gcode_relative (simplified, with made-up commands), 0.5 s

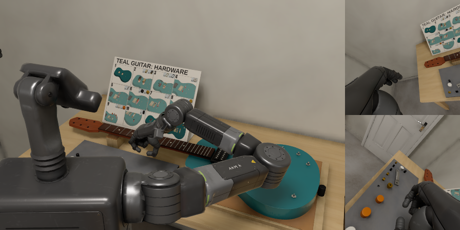R 418 -146 106, 4 10 -99, 40 91 11, 11, tips 18 29 107, 17 65 108, 6 44 74, -10 41 66, -21 39 60. L 389 269 460, 1 -1 -100, -100 0 -1, 96, tips 15 12 123, 21 -106 124, 4 -106 125, -13 -107 122, -28 -104 102. Base. Camera -529 -263 817, 86 2 -51, 1 -100 -2

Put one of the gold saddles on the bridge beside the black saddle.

T1 G91 G1 X2.3 Y115.9 Z-5.2 A-0.4 B-0.2 C-0.4 S10.6
T2 G91 G1 X0.5 Y0.7 Z-0.3
